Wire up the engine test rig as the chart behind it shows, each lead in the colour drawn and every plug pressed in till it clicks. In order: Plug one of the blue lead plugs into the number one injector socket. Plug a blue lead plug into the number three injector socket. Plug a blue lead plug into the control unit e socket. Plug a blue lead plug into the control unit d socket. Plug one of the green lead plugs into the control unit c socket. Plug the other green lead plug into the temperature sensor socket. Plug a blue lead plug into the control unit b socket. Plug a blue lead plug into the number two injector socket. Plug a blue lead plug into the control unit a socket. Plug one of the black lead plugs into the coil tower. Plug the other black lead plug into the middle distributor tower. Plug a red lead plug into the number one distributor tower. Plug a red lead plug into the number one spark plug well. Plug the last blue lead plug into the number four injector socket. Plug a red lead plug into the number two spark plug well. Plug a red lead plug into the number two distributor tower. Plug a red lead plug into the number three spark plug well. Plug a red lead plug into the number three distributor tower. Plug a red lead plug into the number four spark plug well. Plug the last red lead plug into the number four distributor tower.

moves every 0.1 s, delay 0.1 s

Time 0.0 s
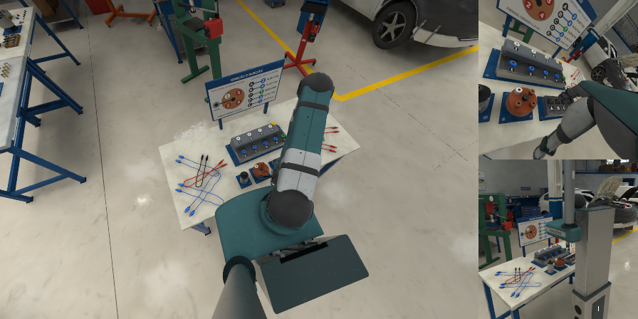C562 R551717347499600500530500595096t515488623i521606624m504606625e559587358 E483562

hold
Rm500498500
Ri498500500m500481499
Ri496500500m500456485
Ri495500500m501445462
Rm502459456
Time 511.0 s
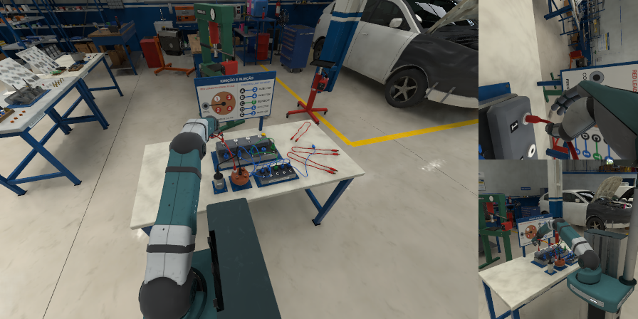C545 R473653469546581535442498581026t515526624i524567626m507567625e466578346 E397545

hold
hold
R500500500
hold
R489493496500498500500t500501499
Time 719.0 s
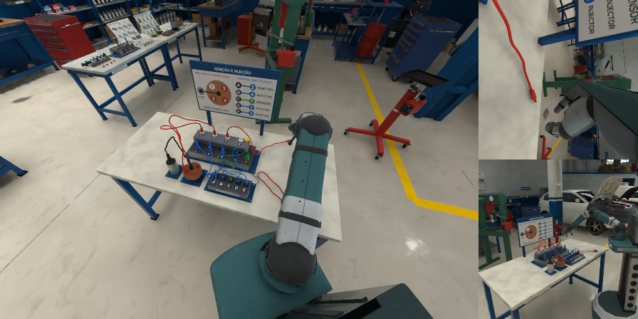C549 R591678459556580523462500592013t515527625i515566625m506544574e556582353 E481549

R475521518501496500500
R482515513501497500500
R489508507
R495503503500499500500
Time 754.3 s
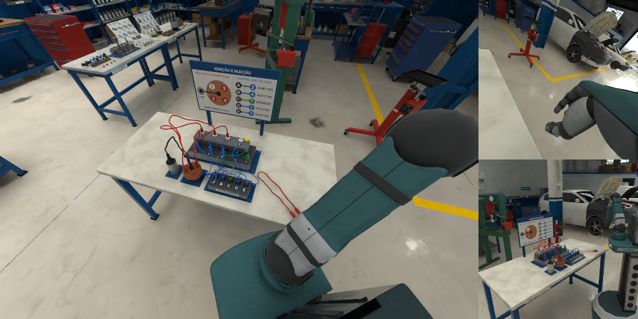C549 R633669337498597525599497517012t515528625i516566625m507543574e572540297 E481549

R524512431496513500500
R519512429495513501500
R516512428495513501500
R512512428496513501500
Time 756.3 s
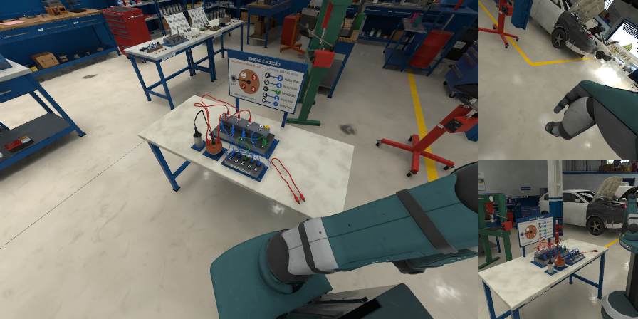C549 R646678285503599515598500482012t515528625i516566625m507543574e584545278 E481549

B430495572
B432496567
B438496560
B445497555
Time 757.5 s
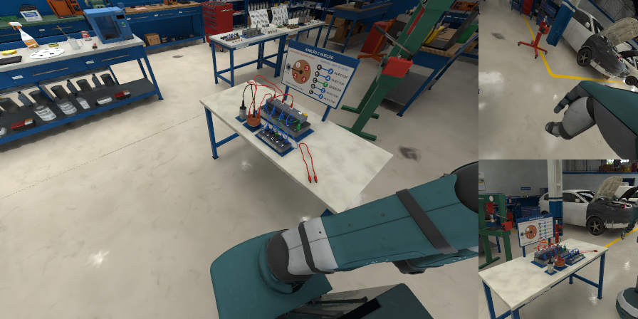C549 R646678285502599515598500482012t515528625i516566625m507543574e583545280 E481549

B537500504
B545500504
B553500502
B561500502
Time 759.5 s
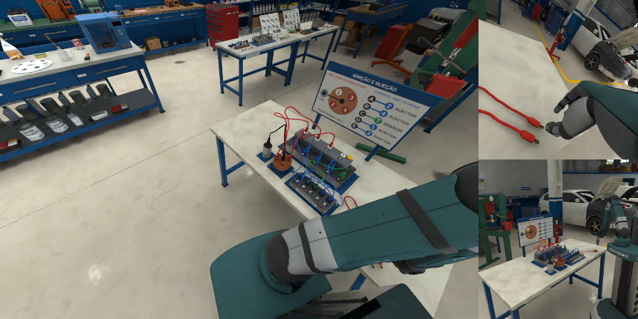C549 R646678284503599514598500482012t515528625i516566625m507543574e583545278 E481549

hold
hold
hold
hold
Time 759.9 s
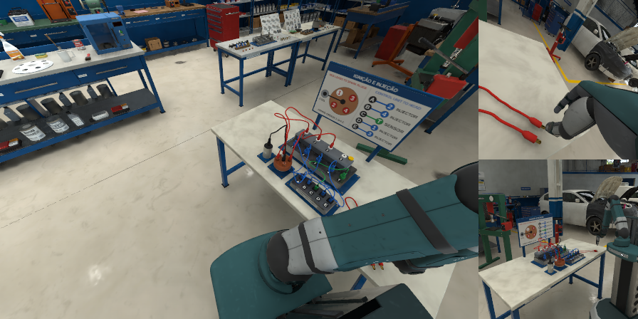C549 R646678285503599515598500482012t515528625i516566625m507543574e583545278 E481549

hold
hold
hold
E495499
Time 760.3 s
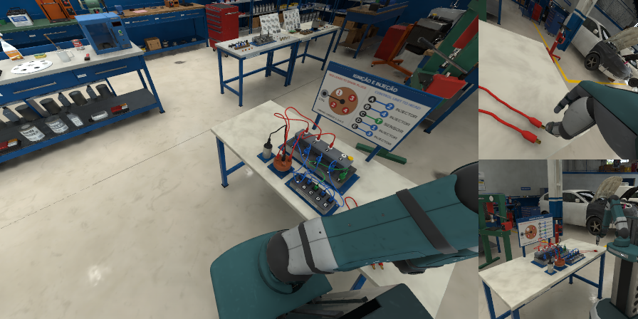C549 R646678285503599515598500482012t515528625i516566625m507543574e583545278 E481549

E474497
E441494
E408491
E386489
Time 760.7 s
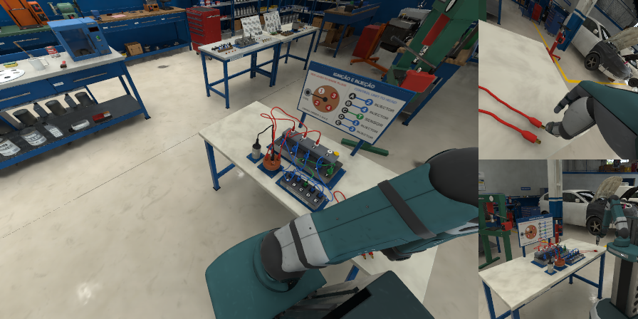C548 R634678310500599515600500500012t515528625i516566625m507543574e574545292 E470548

E383489
E400491
E434494
hold
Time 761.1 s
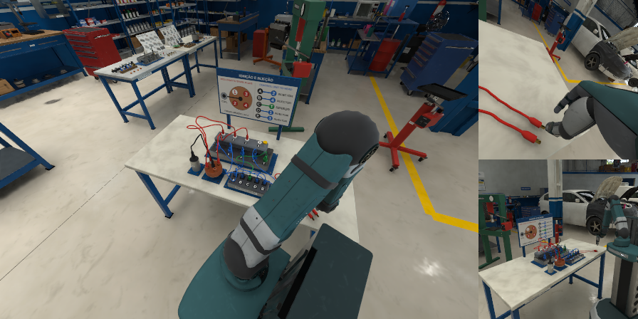C546 R594679355494599514592500540012t515528625i516566625m507543574e546545315 E447546

hold
hold
hold
hold
hold
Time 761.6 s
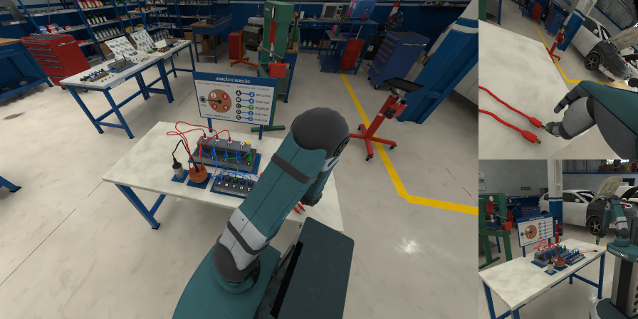C545 R584679362493599513588500547012t515528625i516566625m507543574e539546318 E443546

R501518506500498500500
R503535512499497499500
R504540513499497499500
R503532510500498499500
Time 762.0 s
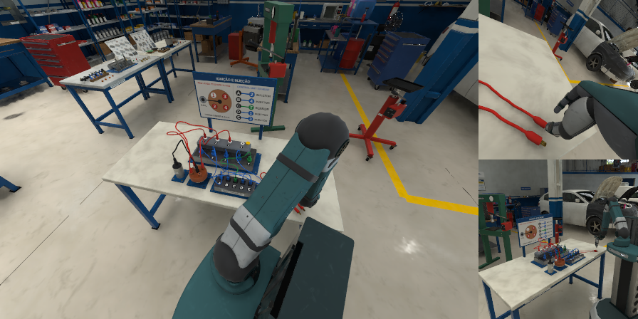C545 R585690365493599512587500550012t515528625i516566625m507543574e546554324 E443546

R500523505
R499517502500499500500
R500513501
R500510500
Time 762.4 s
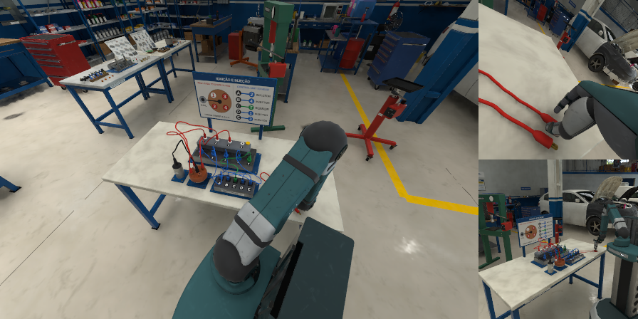C545 R585698366493599512586500551012t515528625i516566625m507543574e551561329 E443546

R499506500
R500502500
hold
hold
hold
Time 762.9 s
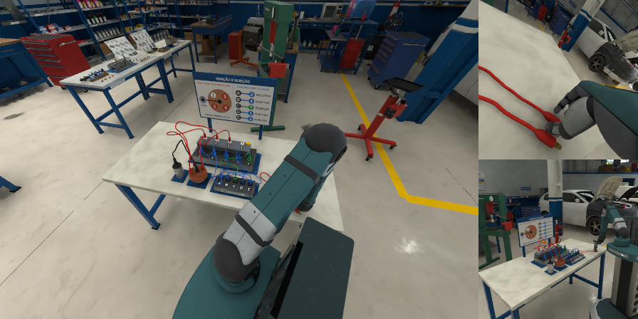C545 R585700367493599512586500551012t515528625i516566625m507543574e551562330 E443546

hold
hold
R499500499
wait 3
Rt500506500i500496500
hold
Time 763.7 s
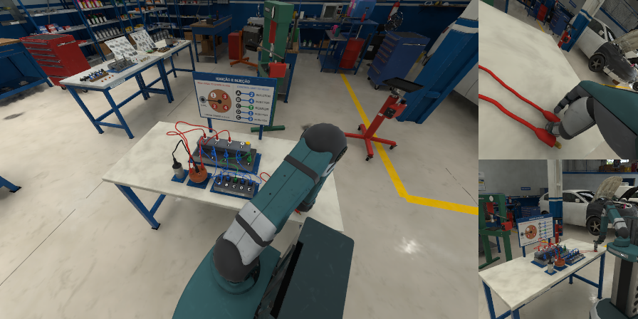C545 R585700366493599512586500551012t515528625i516566625m507543574e551562330 E443546

R499500499t500506500i500496500
Rt500505500i500495500
Rt500505500
R499500500t500502499i500499499
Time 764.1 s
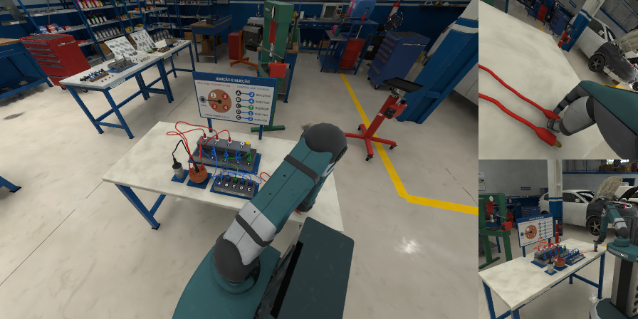C545 R585700366493599512586500551003t515534625i515561626m507543574e551562330 E443546

Rt501505498i501495498
R500500500500499500500t501509497i502491497m500500497
R501500501497494498500t501511497i502490497
R502500503494489495500i501490497m500500497
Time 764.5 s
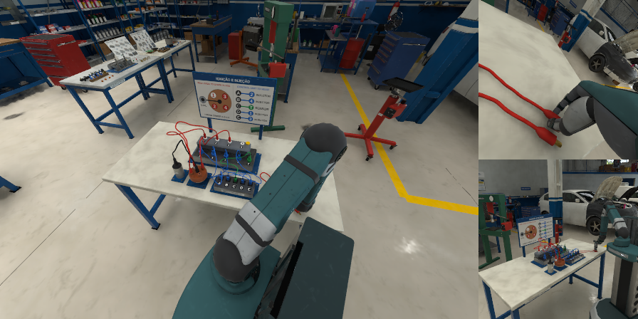C545 R585700366494599510585500553002t515535624i516561625m507543572e551562330 E443546

R502500504492486494500m500500497
R502500504492486494500m500500497
R502500505492486493500m500500497
R502500505493485493500
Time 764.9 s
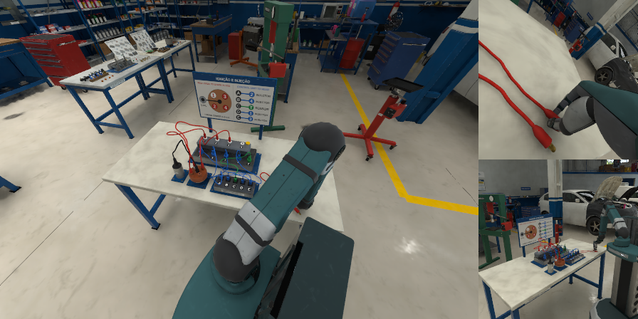C545 R586700367501600500574500567002t515535624i516561625m507543569e551562331 E443546

R501500504493485493500m500500497
R501500504494486492500
R501501504494486492500
R500501504494486491500m500501497
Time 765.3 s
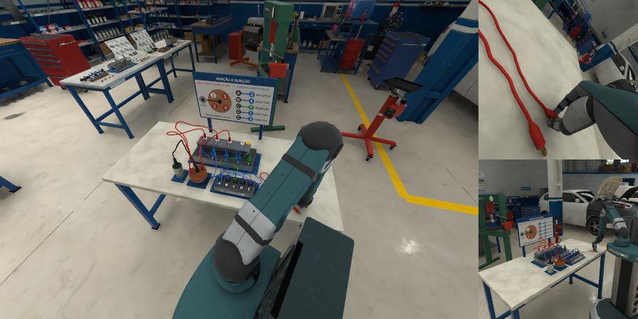C545 R587700369514599491556500583001t515536624i516560625m507543565e550562332 E443546

R500501504495486491500
R499501504495486490500
R499502504495486490500
R499502504495486490500
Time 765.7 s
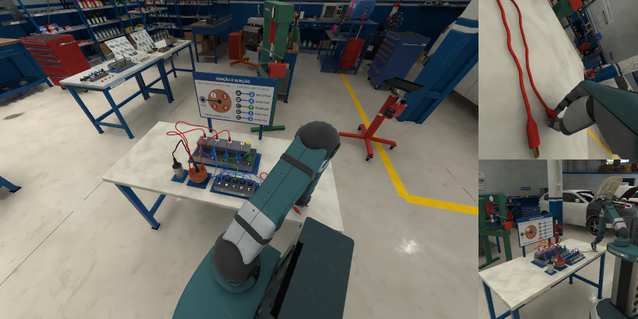C545 R588700370530595488539500592002t515536624i516561625m507544563e549563334 E443546

R499502504496487489500
R499502503497487488500
R498502503497488488500
R498503502498488488500
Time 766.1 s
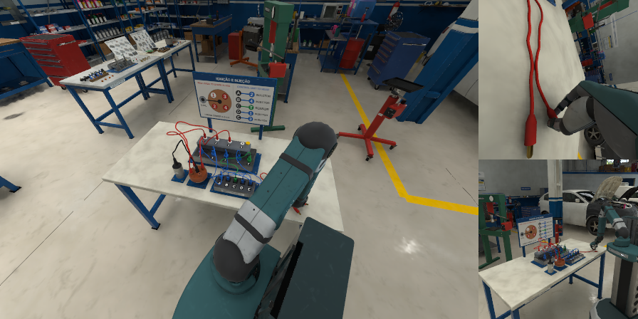C545 R588700371545589490523500597002t515536624i516560625m507544563e549564335 E443546

R498503502498488487500
R498503502498489487500
R499502502499493492500
hold
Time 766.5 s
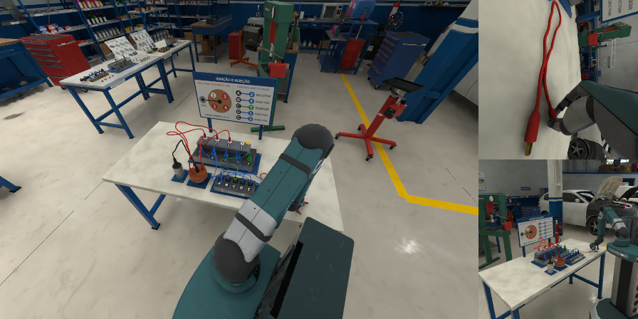C545 R588700373561579495507500600002t515536624i516561625m507544563e550568338 E443546

hold
R500501500
Rt502512496i502489497
Rt502516494i503485495
Ri503484494
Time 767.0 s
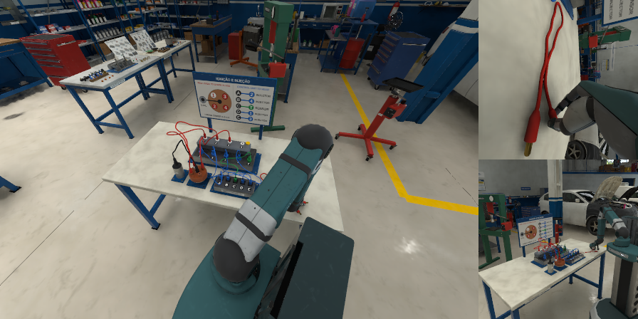C545 R588700373561579496507500600002t515536624i516561625m507544563e550568339 E443546

R500500500t502516494i502483494
R500498500i502483494
R500495500m500501500
R500490500t502511496i502489496
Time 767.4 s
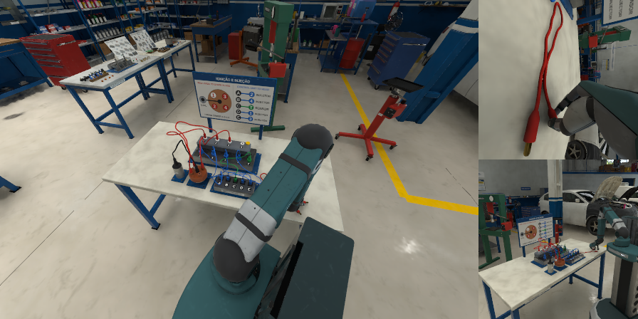C545 R588699373561579496507500600001t515536624i516560625m507545563e549567338 E443546

R500484500t501507498i501493498
R500478500t501507498
R500473500
R500471499
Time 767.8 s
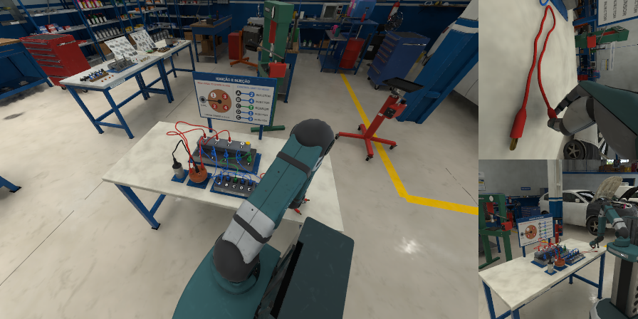C545 R588692373561579496507500600003t515536624i515561625m507545563e547563335 E443546

R500480500
hold
R500500500500500500500
hold
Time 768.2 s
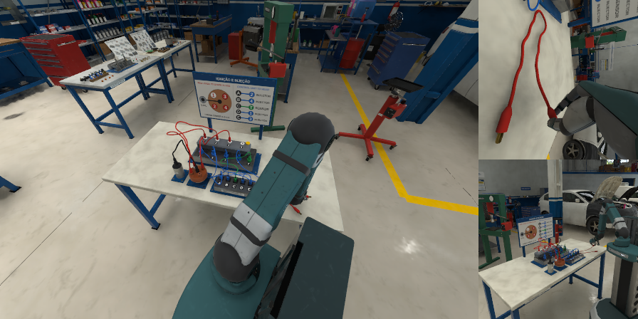C545 R587686373561579496507500600003t515536624i515561625m507545563e543556331 E443546

hold
hold
hold
hold
hold
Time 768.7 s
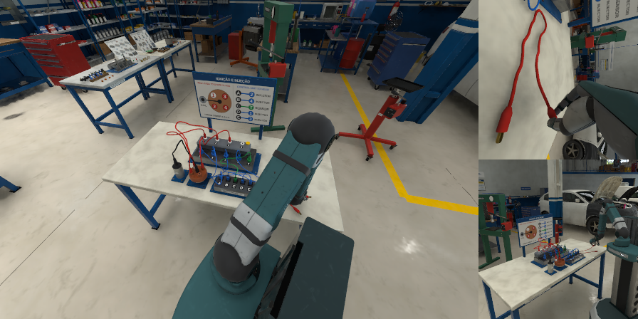C545 R588686373561579496507500600003t516536624i515561625m507545563e543556331 E443546

hold
hold
hold
hold
hold
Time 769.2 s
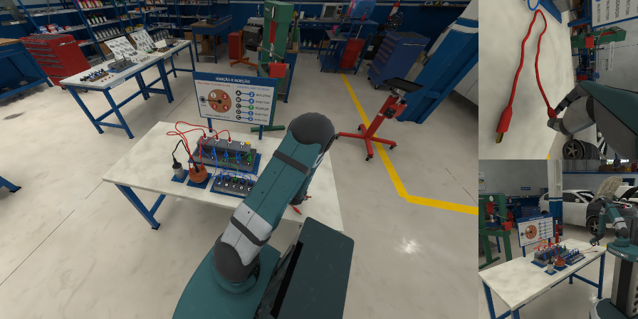C545 R588686373561579496507500600003t516536624i515561625m507545563e543556331 E443546

hold
hold
hold
hold
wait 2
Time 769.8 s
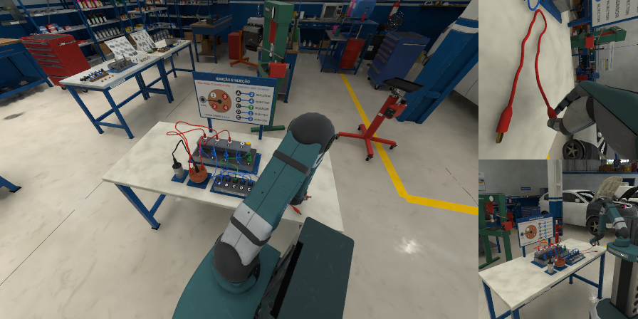C545 R588686373561579496507500600002t516536624i515561625m507545563e543556331 E443546

hold
hold
hold
hold
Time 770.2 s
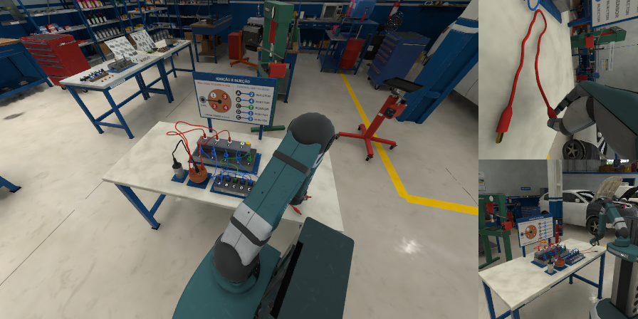C545 R588686373561579496507500600002t516536624i515561625m507545563e543556331 E443546

Rt499507498i501491497
hold
hold
hold
hold
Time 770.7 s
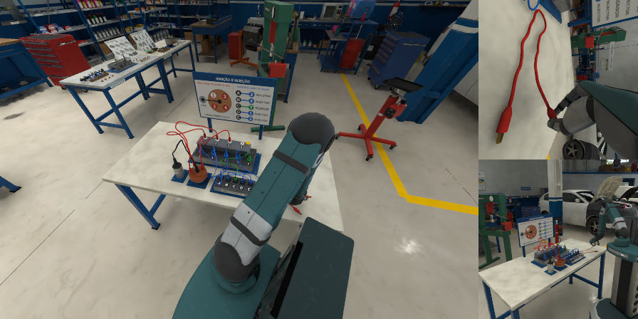C545 R588686373561579496507500600003t515535624i516560625m507545563e543556331 E443546

hold
hold
hold
hold
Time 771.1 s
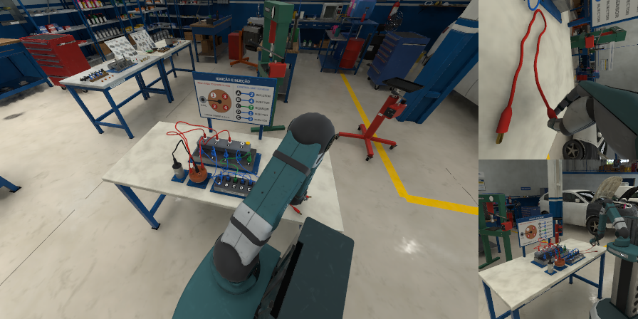C545 R588686373561579496507500600003t515535624i516560625m507545563e543556331 E443546

hold
hold
hold
hold
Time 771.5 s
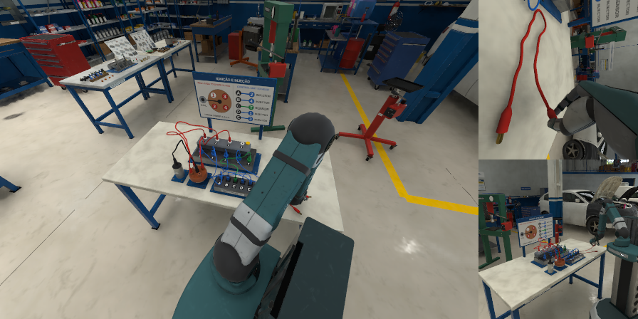C545 R588686373561579496507500600003t515535624i516560625m507545563e543556331 E443546

hold
hold
hold
hold
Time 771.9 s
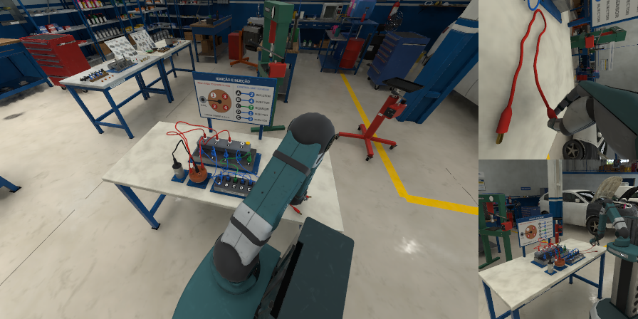C545 R588686373561579496507500600003t515535624i516560625m507545563e543556331 E443546

hold
hold
hold
hold
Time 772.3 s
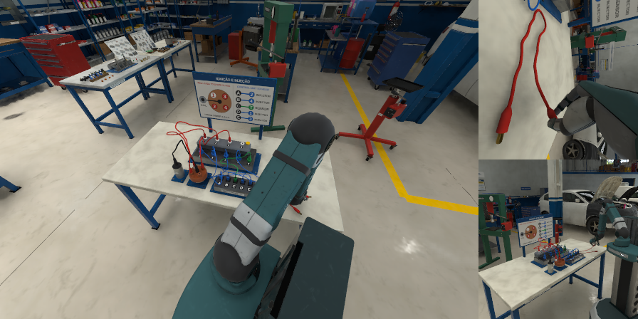C545 R588686373561579496507500600003t515535624i516560625m507545563e543556331 E443546

hold
hold
hold
hold
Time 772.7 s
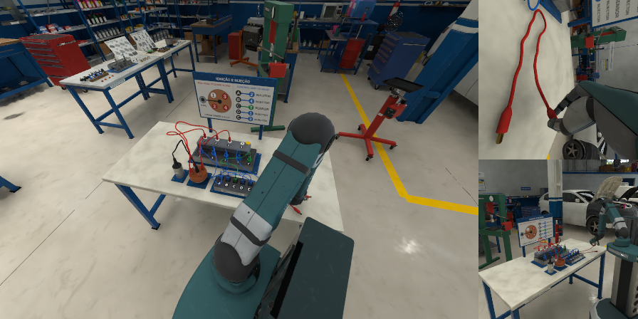C545 R588686373561579496507500600003t515535624i516560625m507545563e543556331 E443546

hold
hold
hold
hold
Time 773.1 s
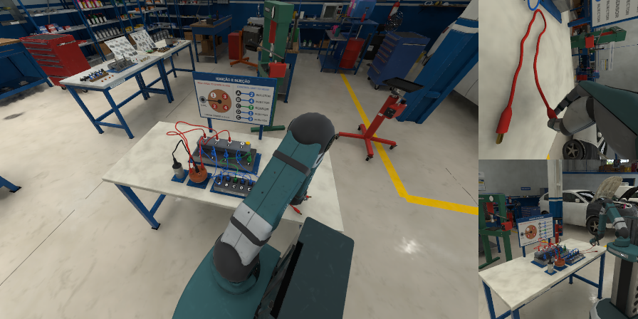C545 R588686373561579496507500600003t515535624i516560625m507545563e543556331 E443546

hold
hold
hold
hold
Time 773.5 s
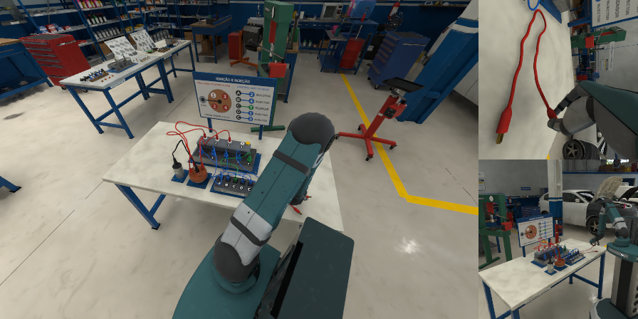C545 R588686373561579496507500600003t515535624i516560625m507545563e543556331 E443546

hold
hold
hold
hold
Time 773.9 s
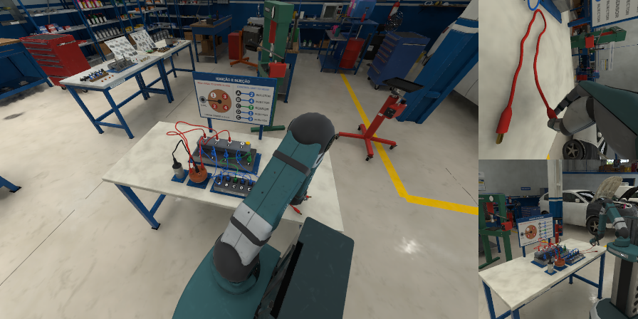C545 R588686373561579496507500600003t515535624i516560625m507545563e543556331 E443546

hold
hold
hold
hold
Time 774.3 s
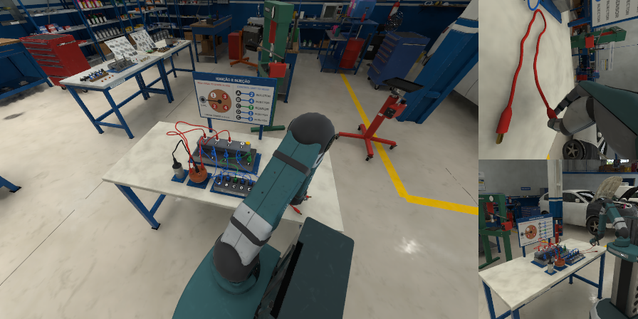C545 R588686373561579496507500600003t515535624i516560625m507545563e543556331 E443546

hold
hold
hold
hold
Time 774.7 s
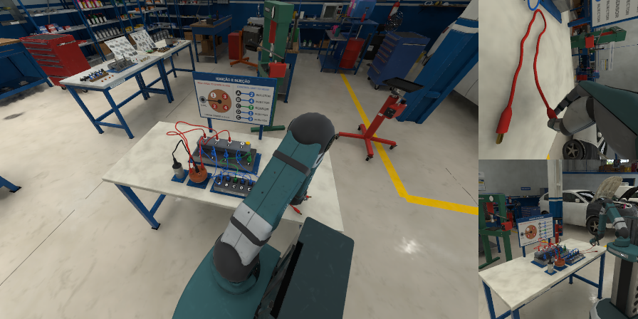C545 R588686373561579496507500600003t515535624i516560625m507545563e543556331 E443546

R505501518500498500500t501509498
R509502537500496500500t501510497i501491497
R511503547500495500500
R511502548500495500500t501512496i502488496
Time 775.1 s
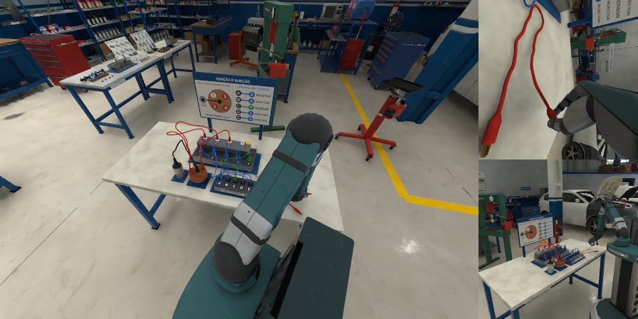C545 R590687382561579498503500600002t515535624i516560625m507545563e543559335 E443546

R510501547500495500500t501514495i502486495
R509502547501496500500t502516494i503484494
R508503547501496500500t502518493i503482493
R506504548501496500500t504520492i504480492
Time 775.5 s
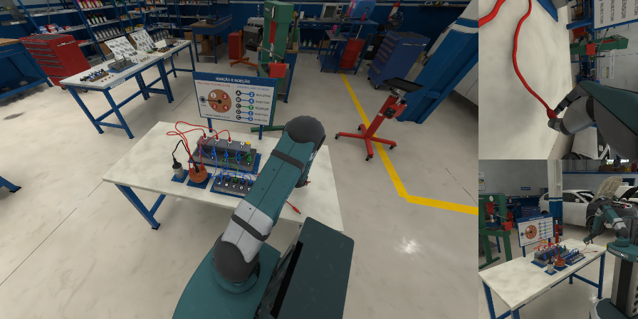C545 R595688401561579501497500600002t514536624i516560625m507545563e543565342 E443546

R505504548500495500500t504521492i504479492
R503505548500495500500
R503505547501496500500
R502505548501496500500
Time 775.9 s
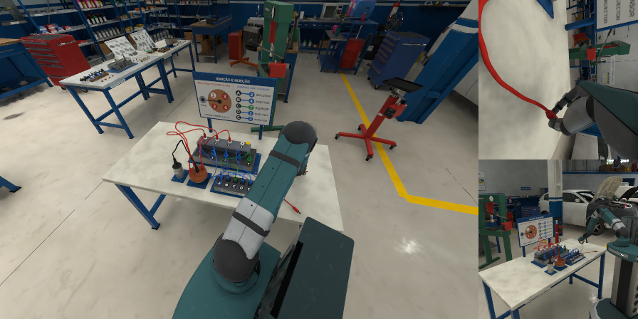C545 R598689418561579504492501600001t513537624i520559625m507545563e543572347 E443546

R503505548501496500500t507521492
R502505545501496500500
R501503529t509521492i499480491
R499501511
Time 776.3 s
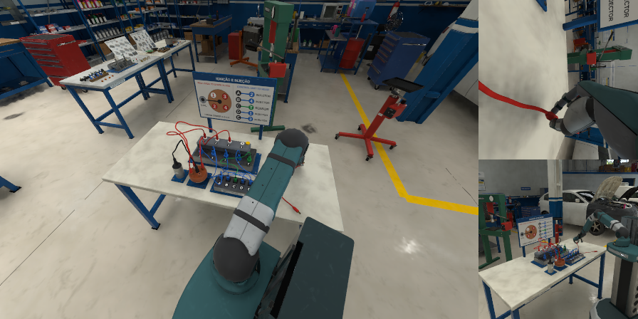C545 R600692439561579508487500599000t511537624i520558625m507545563e542585354 E443546

Rt510521491
Rt509515495i500487495
Rt500503499i499499500m500500499
R500500500500500500500t499506498i500496499
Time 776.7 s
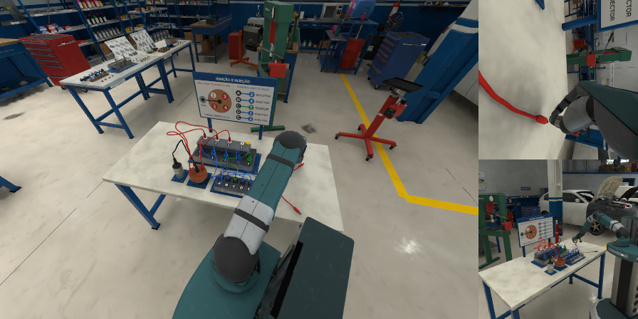C545 R599692440561579509486500599000t517542622i517553623m507545563e542585354 E443546

Rt498499502i499502502m499498512
Rm499498512
Rt500500502i500500502
R500499496500499498500t501486500i499511500m500500502
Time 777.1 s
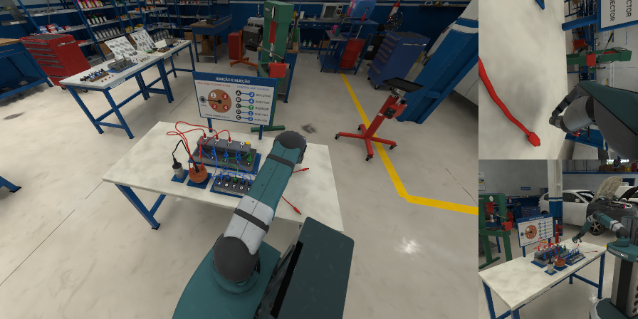C545 R599692440561579509486500599000t515541624i516555625m506543571e542585355 E443546

R500498486501498494500m500500501
R500497476502497491500
R501497472502496490500t500495500
R501498475501497491500
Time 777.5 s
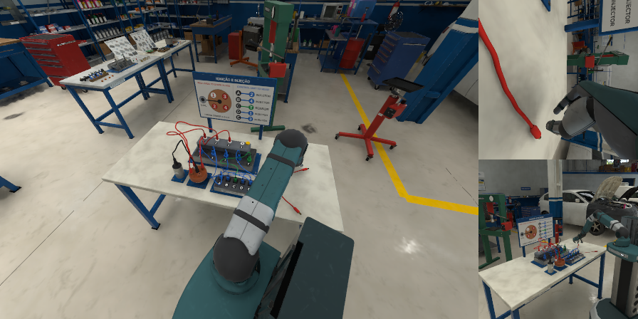C545 R599691434567573512483499599011t516528624i515565625m506543574e542580352 E443546

R501500486500498494500
R501500495
R501500499500500500500
hold
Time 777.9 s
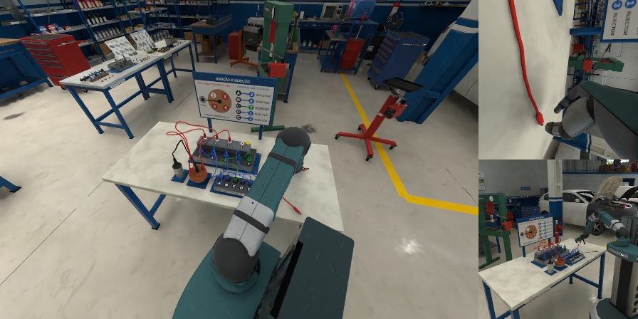C545 R600690429572568514480500598012t515527624i515566625m506543575e543579351 E443546

hold
R510507504500501500500
R519514508500502500500
R519517508
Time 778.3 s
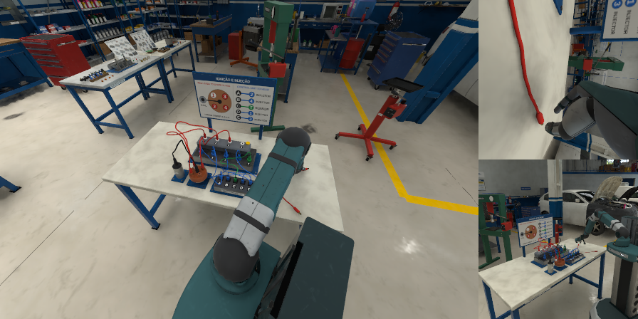C545 R602692430572568513482500598012t515527624i515566625m506543575e545583352 E443546

R511516505
R505513502
R502511500
R501509500500500500500
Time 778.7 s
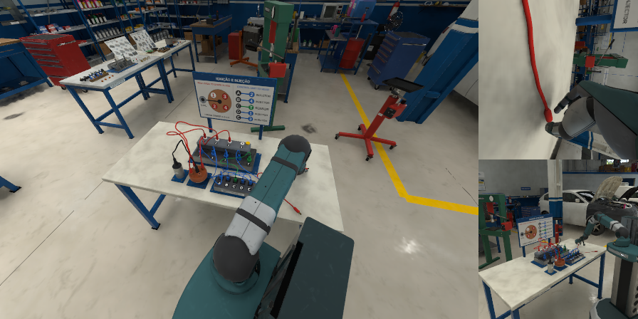C545 R607698431572568512483500599012t515527624i515566625m506543575e547589353 E443546

R500508500
hold
R500502500
hold
